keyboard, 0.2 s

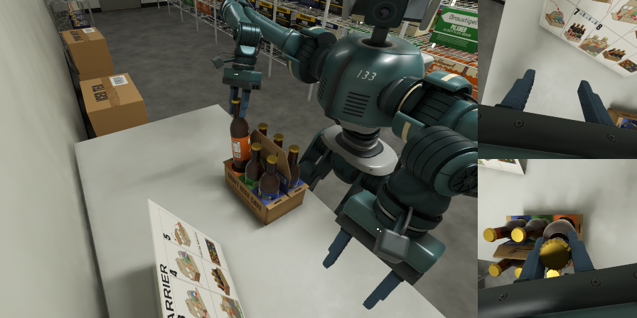R 0 413 695, -12 94 -33, -71 15 68, 31. L 167 386 182, -26 95 -17, -60 -2 80, 61. Base. Camera 1507, 1 65 76, 100 -1 0

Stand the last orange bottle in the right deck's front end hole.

R> a1 f4 s1 x11
